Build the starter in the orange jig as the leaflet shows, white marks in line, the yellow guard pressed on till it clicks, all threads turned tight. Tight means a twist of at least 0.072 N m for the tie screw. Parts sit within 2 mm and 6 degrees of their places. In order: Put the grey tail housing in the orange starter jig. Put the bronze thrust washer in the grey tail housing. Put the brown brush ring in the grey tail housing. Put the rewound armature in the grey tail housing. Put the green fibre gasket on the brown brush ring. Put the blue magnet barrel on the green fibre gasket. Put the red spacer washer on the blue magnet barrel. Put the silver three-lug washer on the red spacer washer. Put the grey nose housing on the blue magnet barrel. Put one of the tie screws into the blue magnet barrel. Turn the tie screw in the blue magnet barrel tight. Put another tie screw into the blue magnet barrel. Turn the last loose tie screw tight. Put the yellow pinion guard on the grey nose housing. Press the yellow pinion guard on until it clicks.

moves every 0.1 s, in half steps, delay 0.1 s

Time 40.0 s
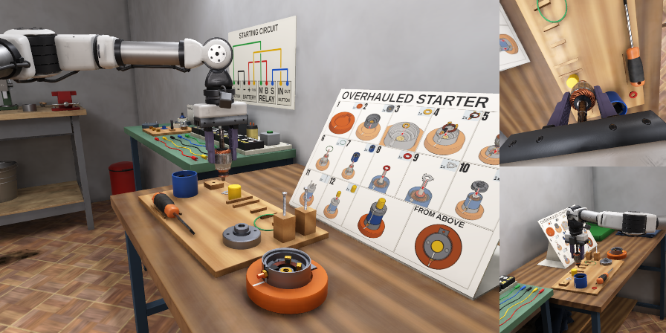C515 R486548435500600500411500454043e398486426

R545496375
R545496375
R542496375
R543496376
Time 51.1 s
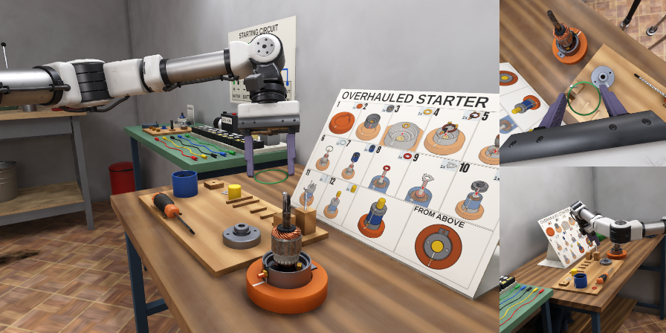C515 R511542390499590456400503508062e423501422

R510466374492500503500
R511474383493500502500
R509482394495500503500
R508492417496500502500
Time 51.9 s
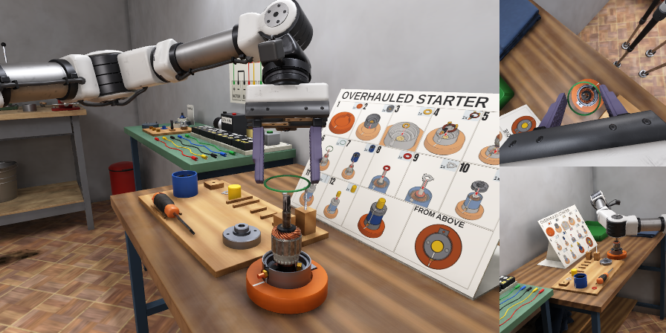C515 R514535355496587450400500508062e433500418

hold
R500500500
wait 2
R500520500
R498540499
R498554499
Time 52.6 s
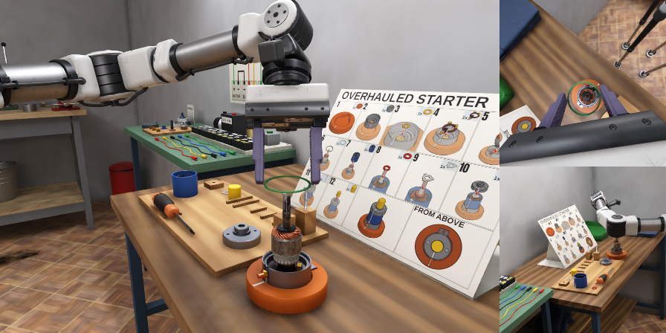C515 R514538355496587450400500508062e433502418

R500554500
R499558502
R500558500
R500558500
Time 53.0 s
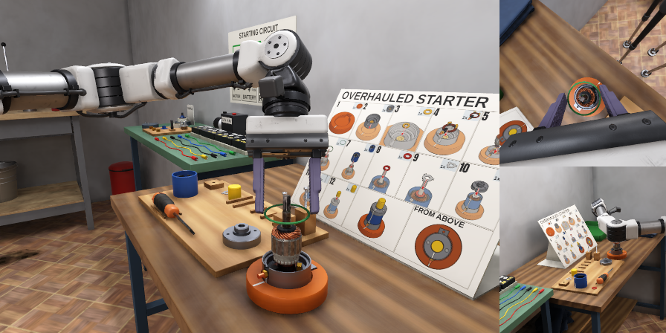C515 R513549355496587450400500508062e432508418

R502554501
R500546503
R502532501
R500518500
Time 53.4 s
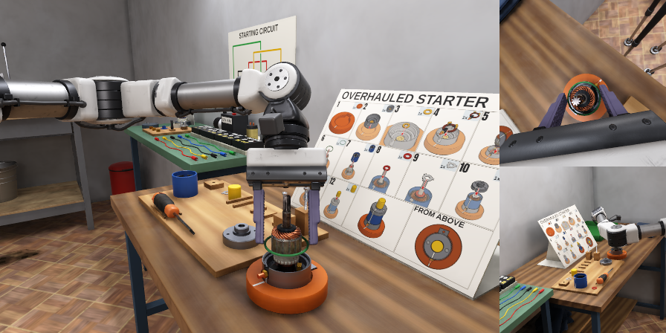C515 R514560355496587450400500508062e432512418

hold
hold
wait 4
R500502500
R501504498
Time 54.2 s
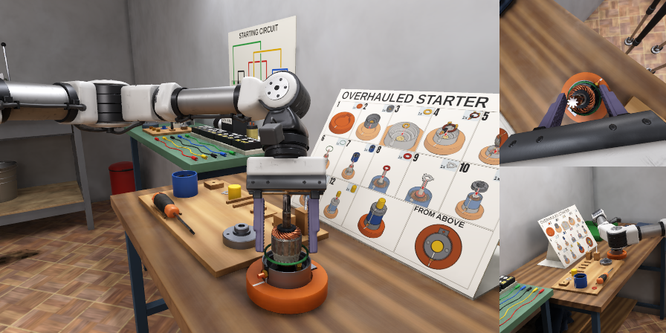C515 R513561355496587450400500508062e432513418

R501506498
R500506500
R500506500
hold
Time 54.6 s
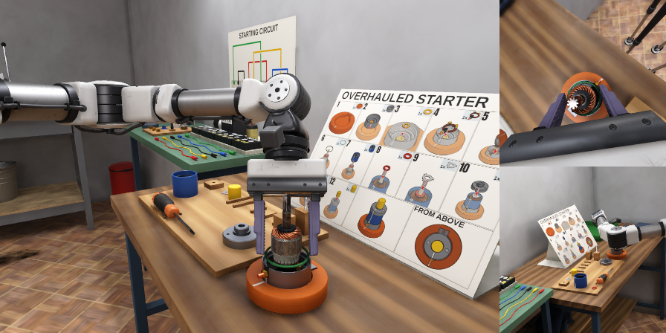C515 R514562355496587451400500508062e432513418

R500502500
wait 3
R500500500500500500510
R500500500500500500508
hold
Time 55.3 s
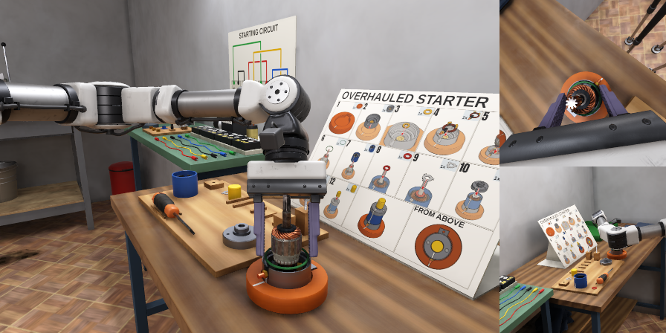C515 R514562355496587451400500508067e432513418

hold
hold
hold
hold
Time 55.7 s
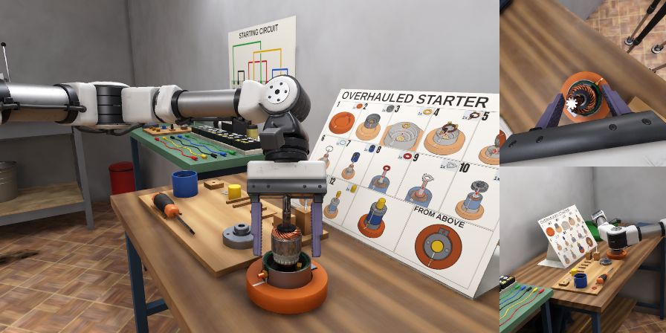C515 R514562355496587451400500508070e432513418

hold
R500476500
R500450500
R500418500
R497404503500500500512
R486404522503500500500
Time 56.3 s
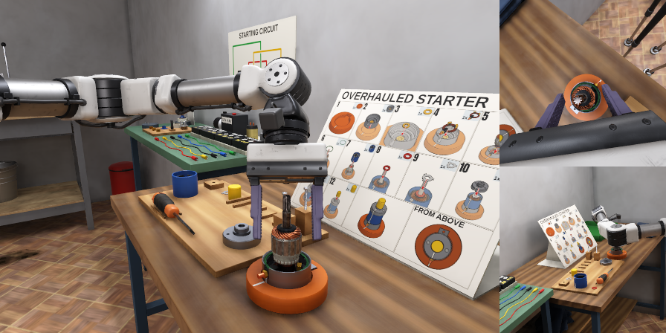C515 R514551355496587451400500508070e432506418

R471422549508500499500
R455462580511500499500
R445500601514502499500
R438522612517502499500
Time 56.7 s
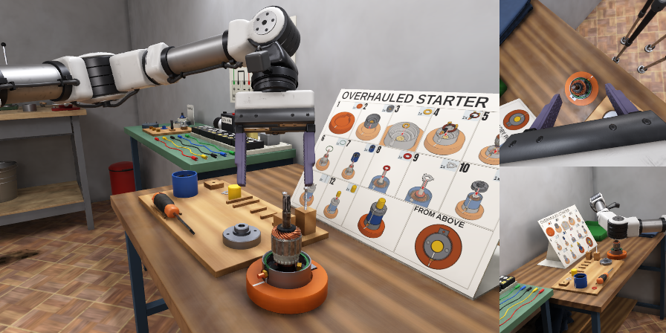C515 R507538367497590456400500508082e423500422

R436526614517502499500
R436524614517500499500
R438524612517500499500
R439524614518502500500
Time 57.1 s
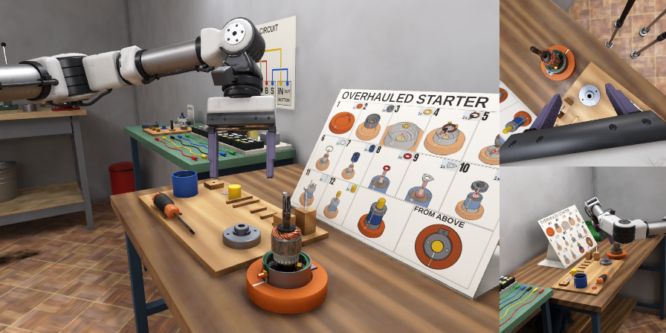C515 R493543393498595467400501509082e406500426

R438524612518502500500
R436522614518502500500
R436522614518500497500
R439522614518500497500
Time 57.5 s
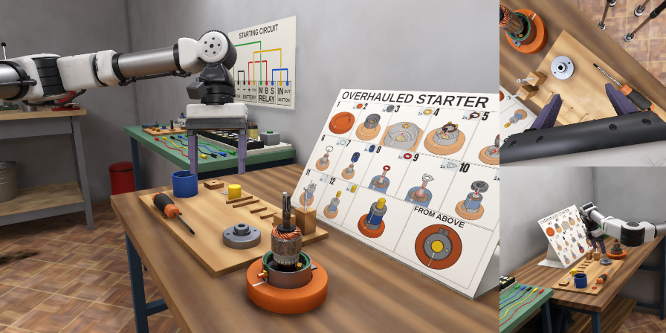C515 R482547413498597478401500510082e391499427

R439522614517500499500
R439522614518502500500
R438522612518502500500
R443520604517502499500
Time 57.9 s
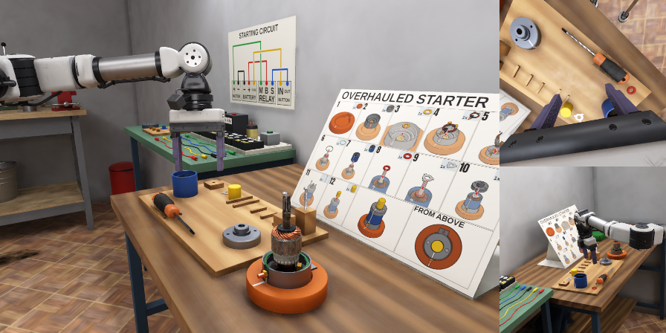C515 R468553438499600491401500511082e380499426

R450516592514500499500
R461512570511500499500
R473510550508500499500
R485504527
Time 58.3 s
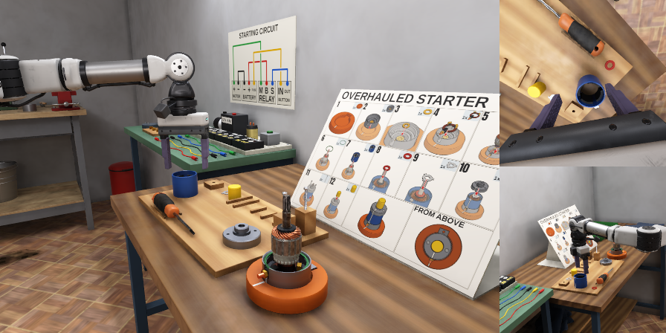C515 R460555453500600498401500511082e374500425

hold
hold
hold
hold
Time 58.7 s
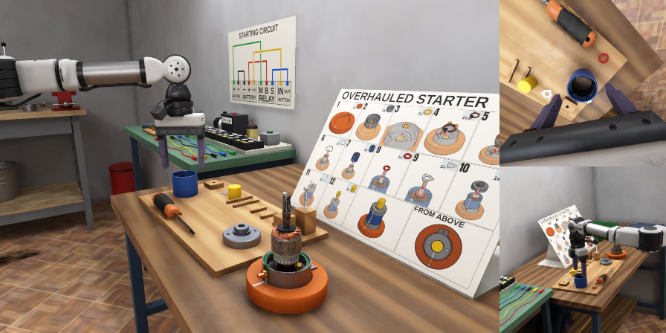C515 R459555455500600500401500512082e373500425

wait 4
R500524500502502501500
R500546500502504501500
R501554498500504500500
R502540501
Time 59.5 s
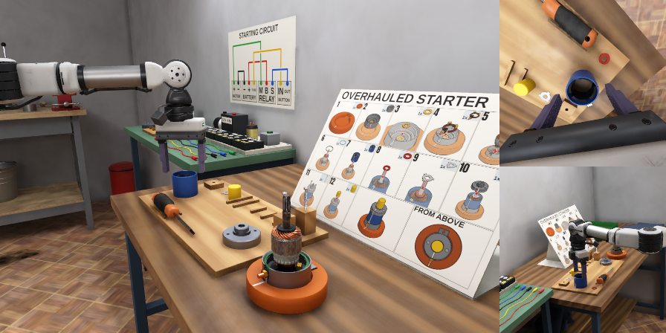C515 R459561455500600500401500513082e373503425

R500522500
hold
hold
R500500500500500500471
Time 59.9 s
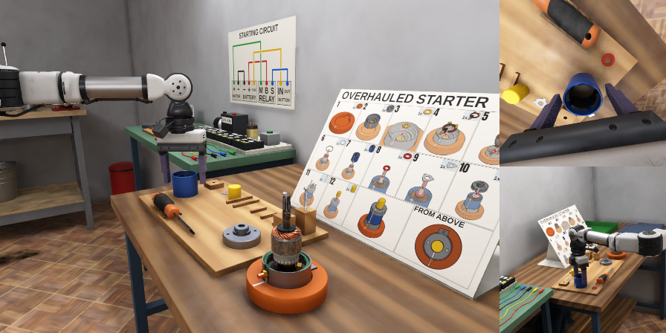C515 R459565455500600500401500514082e373504425

hold
hold
hold
hold
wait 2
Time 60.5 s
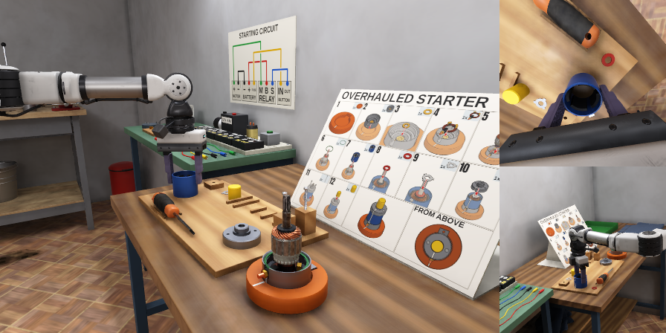C515 R459565455500600500401500514062e374504425

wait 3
R503474497500498500500
R508450488500492500500
R525438456500474500500
R542446420500454500500
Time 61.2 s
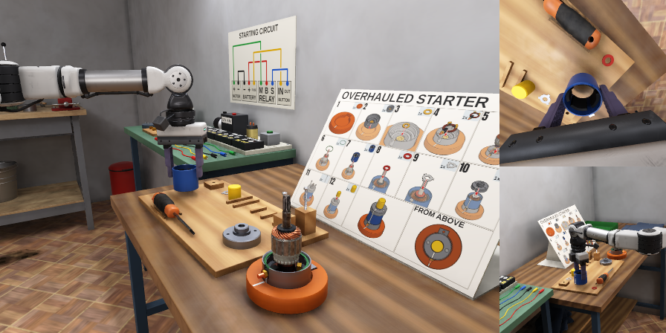C515 R462557449500600500400500502062e374500425

R558454396500440500500
R564460389500436500500
R565462385500432500500
R565462385498432499500
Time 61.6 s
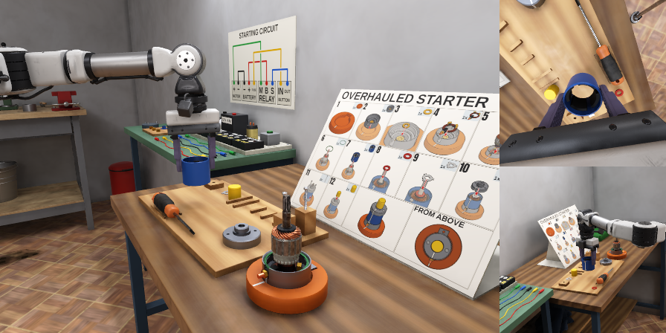C515 R473550430500600501407500464062e383494426

R565460385498430499500
R565460385498430499500
R565462385500430500500
R564462386500432500500
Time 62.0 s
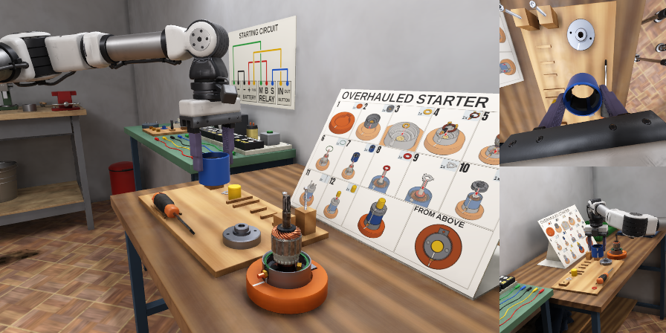C515 R488541404499600501439501421062e398487426

R564462386498432499500
R564460386498430499500e595466476
R565460387500430500500
R567462386500430500500
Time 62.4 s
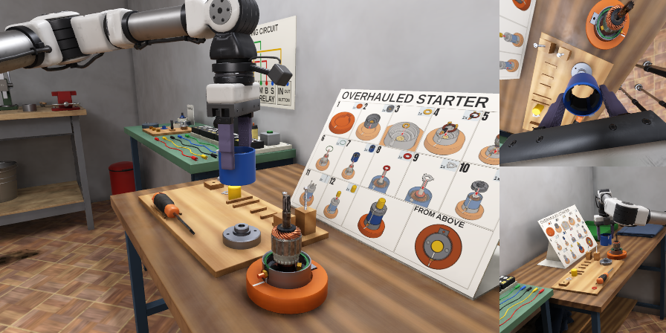C515 R501534381499600501482501402062e417479421

R565468385500430500500
R562478388498432499500
R551508410498446499500
R536540436500460500500
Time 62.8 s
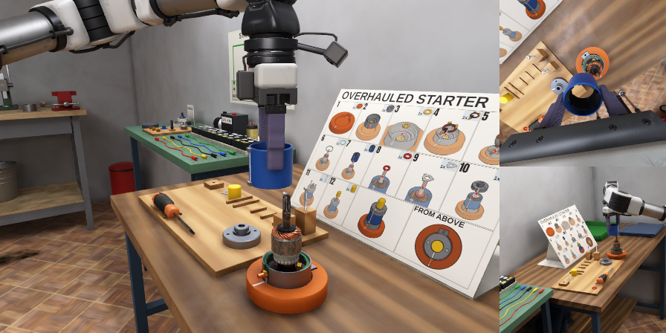C515 R512533360499600501524501403062e436473411

R519556469501478498500
R506552490
R500530500
hold
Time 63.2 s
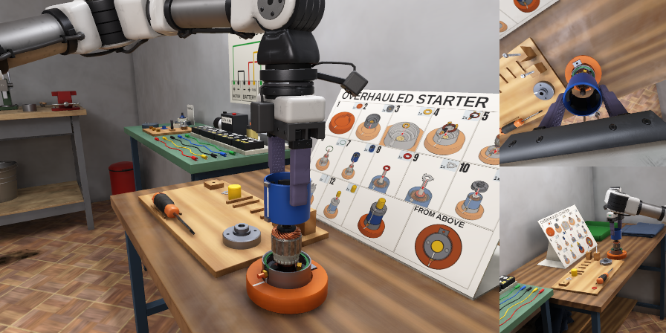C515 R514541358500600501530501405062e441476409

R500498500
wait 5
R500500500
R500504500497500500500
R500506500
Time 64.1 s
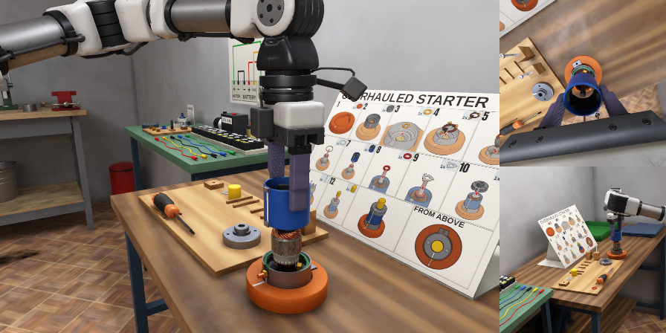C515 R514542357500600500530500405062e441477409

R499508502
R499510502
R500510500
R500510500
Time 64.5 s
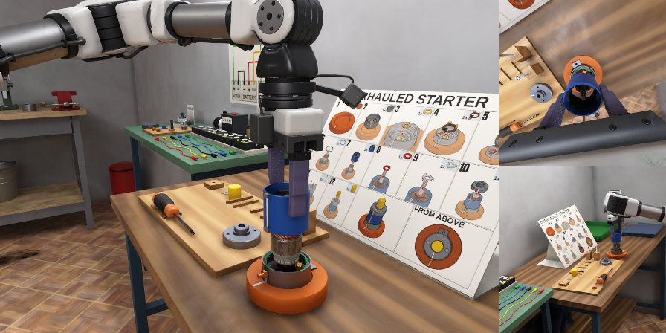C515 R514544358500600500530500405062e441478410

R500510500
R500510500
R500510500
R500510500
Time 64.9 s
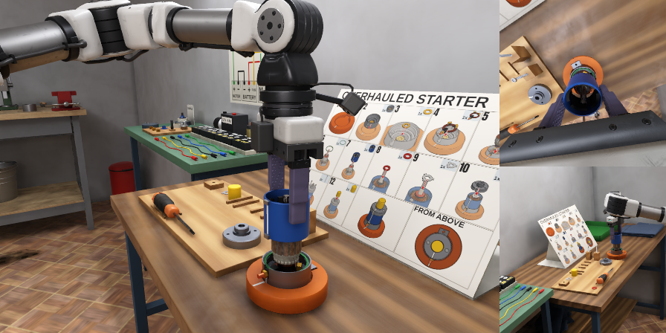C515 R514547358499600500530500405062e441479410

R500510500
R500510500
R498510499
R498510499
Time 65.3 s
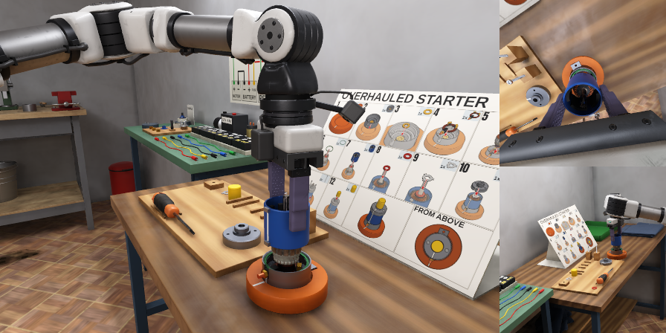C515 R514549358500600500530500405062e441480410

R500510500
R500510500
R500510500
R500510500
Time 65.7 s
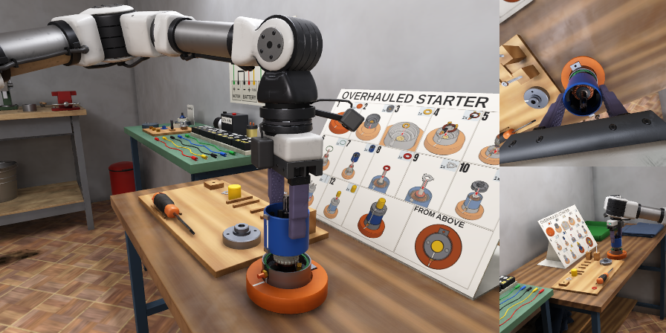C515 R514552358499600500530500405062e441481410

R500510500
R500508500
R500506500
R500506500
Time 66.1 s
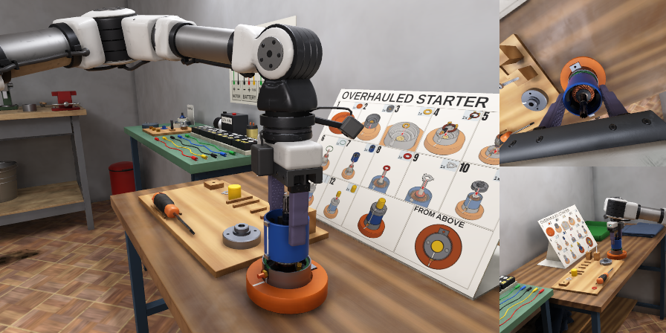C515 R514554358500600500530500405062e442482410

hold
hold
R500498500
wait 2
R498500499
R498504499
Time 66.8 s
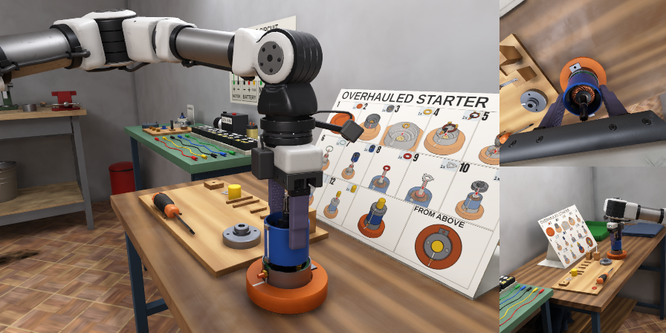C515 R514555358500600500530500405062e442483410

R500504497
R501504498
hold
R500500500
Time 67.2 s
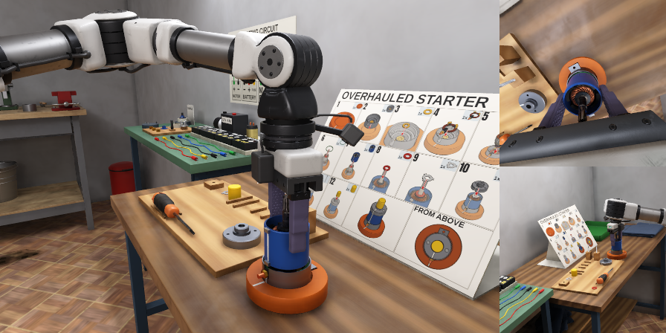C515 R514556357499600500530500405062e442483410

R500500500
hold
R500502500
hold
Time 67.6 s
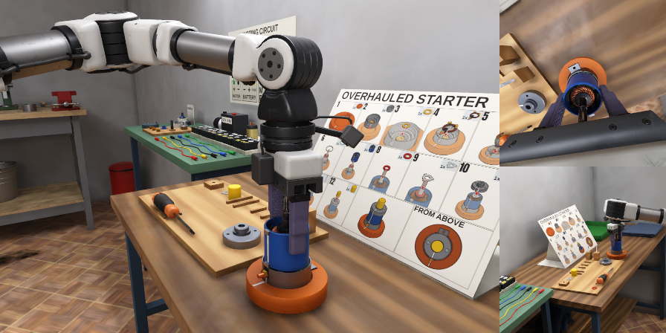C515 R514557357500600500530501405062e442484410

R500498500
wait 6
R500500500
R500502500
R500504500
hold
hold
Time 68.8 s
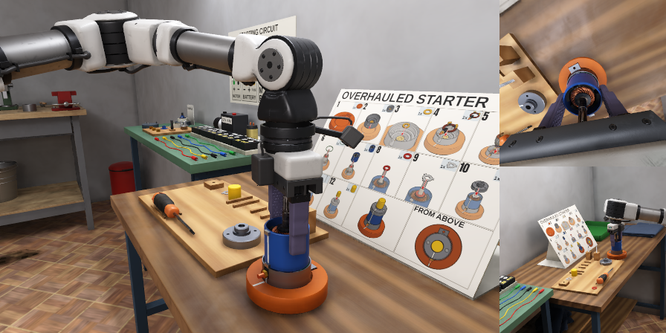C515 R514557357500600501530501405062e442484410

hold
R500500500
R500498500
hold
hold
hold
R500500500500500500515
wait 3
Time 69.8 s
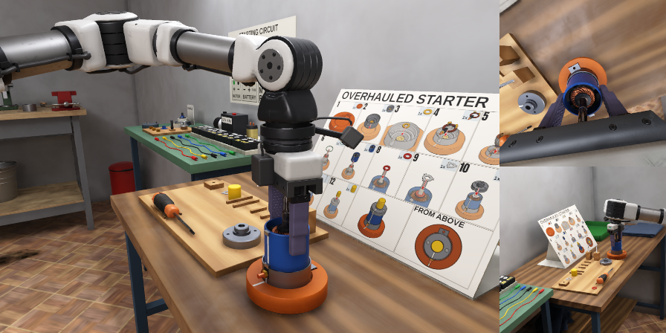C515 R514557357500600501530501405065e442484410

hold
hold
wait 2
R500476500
R500448500500500500461
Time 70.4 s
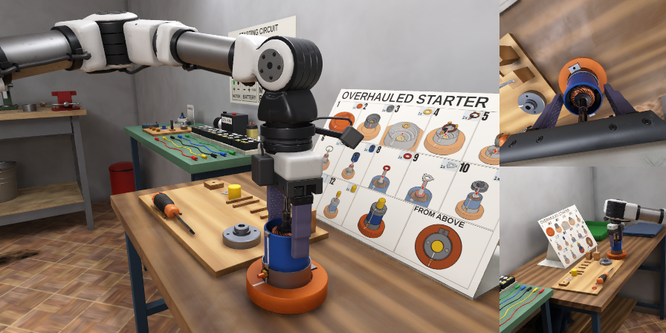C515 R514556357499600500530500405077e442483410

R497414503
R490404512500502500500
R466424542500508500500
R439460574500516500500
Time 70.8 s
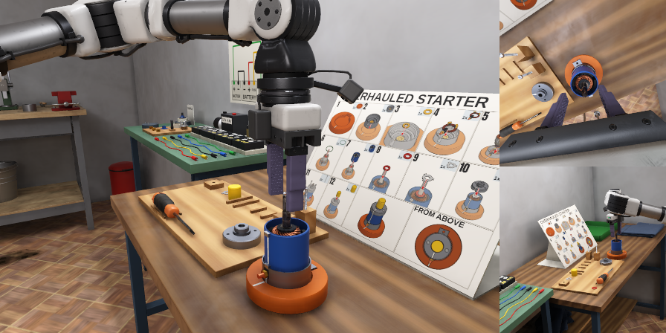C515 R511539361500600500528500404043e437475411

R422496597499520502500
R420518600499520502500
R421530598502520501500
R421532598502520501500
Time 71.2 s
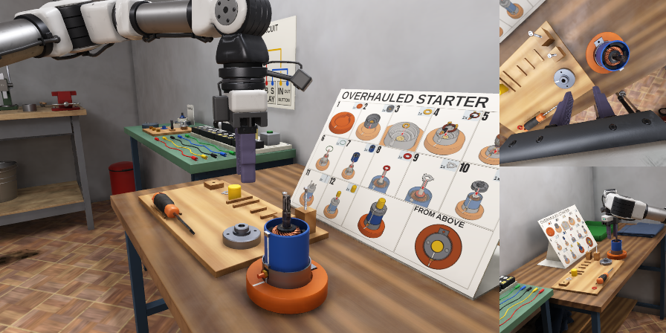C515 R496540380500600500514500401038e415477421

R420532600500520500500
R420532600500518500500
R422532599500518500500
R421532598502520501500
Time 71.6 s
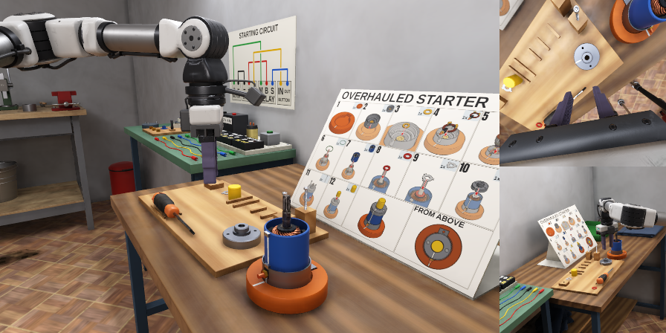C515 R480547400500600500501500400038e393482425

R422532599502520501500
R421532598502520501500
R422530599500520500500
R421530598500520500500
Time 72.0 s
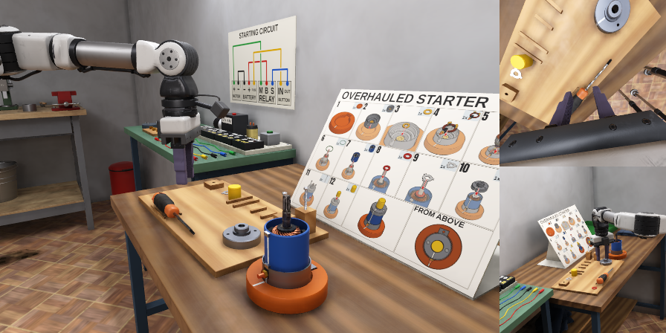C515 R464553420500600500487500401038e374487424

R421532601500520500500e422530483
R422532599502518501500e435532484
R429532589502518501500e448526484
R439534574502516501500
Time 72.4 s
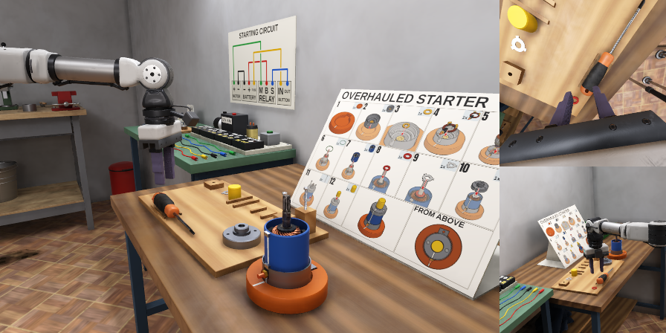C515 R447561441500600500472499404038e361493421

R461540548
R483540523500504500500
R498528506
R502512501
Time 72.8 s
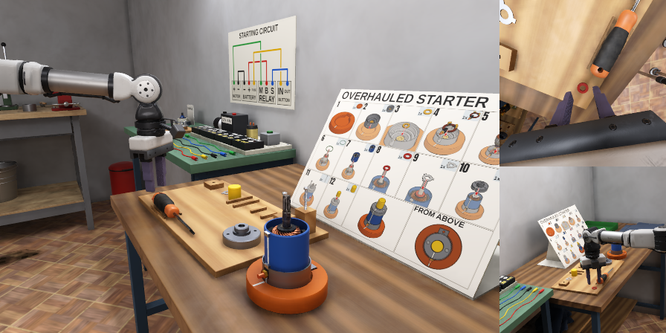C515 R443567446500600499469499405038e358497420

hold
hold
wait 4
R498500499
R496504499501500498500
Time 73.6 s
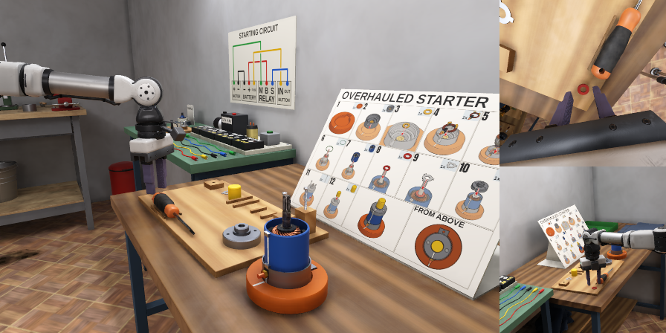C515 R443567446499600500470499405038e358497420

R496508499
R497512500
R502512501
R502512501
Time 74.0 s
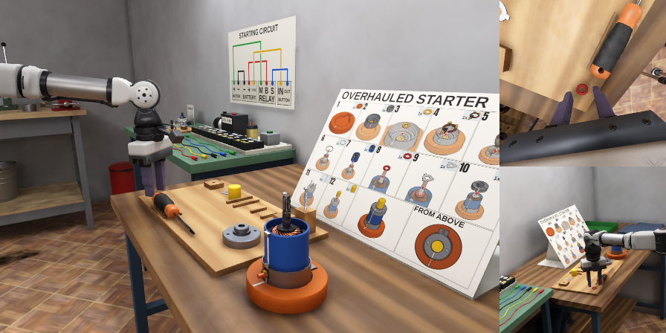C515 R442569446500600500470500405038e357498420

R500512500
R500512500
R500512500
R501508498
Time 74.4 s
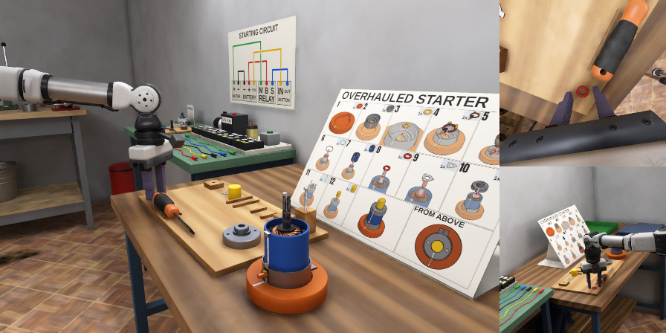C515 R443572446500600500470500405038e357499420

R500506500
hold
R500504500
hold
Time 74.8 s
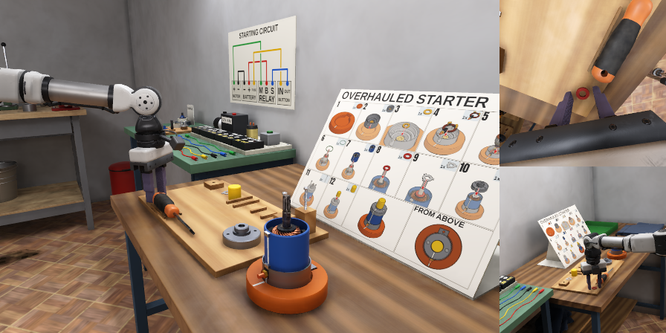C515 R443573446500600500469500405038e357500420

R500504500
R500500500
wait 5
R500500500500500500482
hold
hold
hold
hold
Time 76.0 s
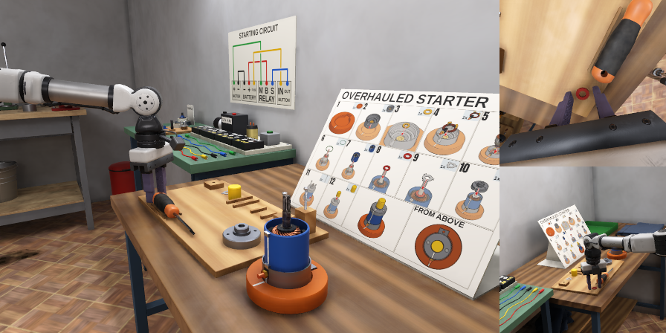C515 R443573446500600500469500405025e357500420

hold
hold
R500500500500500500496
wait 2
R500476500
R504450495
R519434474
